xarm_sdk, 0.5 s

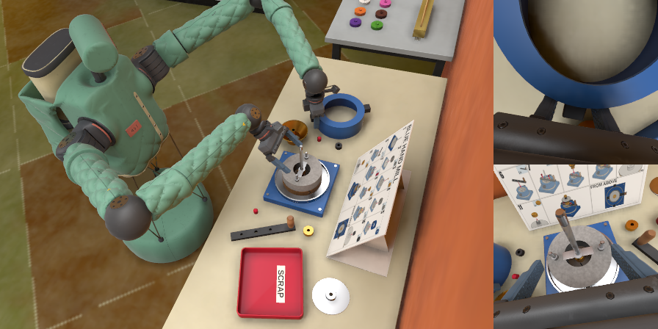R 796 4 158, 70 0 -71, 1 -100 0, 110. L 782 288 34, 0 0 -100, 51 -86 0, 48. Base. Camera 1124 -789 1288, -33 50 -80, 91 40 -12
right.set_servo_cartesian([795.6, 4.2, 158.1, 179.6, -44.7, 0.6])
right.set_gripper_position(850)
left.set_servo_cartesian([782.3, 288.4, 34.1, -179.9, -0.3, 30.5])
left.set_gripper_position(370)
base.move(0.0, 0.0, 0.0)

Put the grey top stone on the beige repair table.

right.set_servo_cartesian([801.9, 5.0, 152.3, 180.0, -45.0, 0.8])
left.set_servo_cartesian([781.7, 288.7, 34.5, -179.9, -0.3, 30.5])
base.move(-0.1, 0.0, 0.0)
